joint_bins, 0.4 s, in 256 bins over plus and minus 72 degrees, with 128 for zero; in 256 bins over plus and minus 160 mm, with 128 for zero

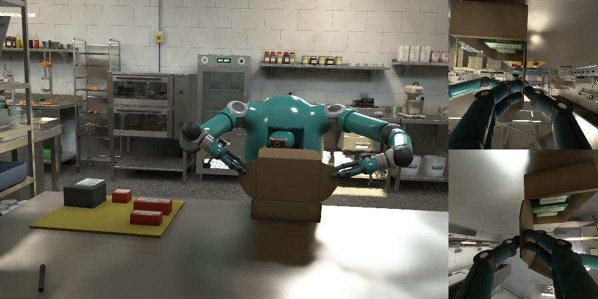R joints 70 46 -17 65 103 -84 -152, 628 -162 180, 13 83 -54, -99 14 -3, 1, tips 0 -9 146, 12 9 147, -12 10 147. L joints 83 58 -65 55 -20 73 -1, 618 162 180, 3 -95 -31, 100 4 0, 1, tips 0 9 146, 12 -9 147, -12 -9 147. Torso joints 450. Base. Camera 2137 -79 530, -98 -10 -18, -11 99 3

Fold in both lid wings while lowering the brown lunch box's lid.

121 132 128 141 128 138 139 0 128 138 121 128 121 124 128 121 124 123 137 129 147 129 110 133 0 128 118 121 128 135 124 128 135 124 128 128 128 128
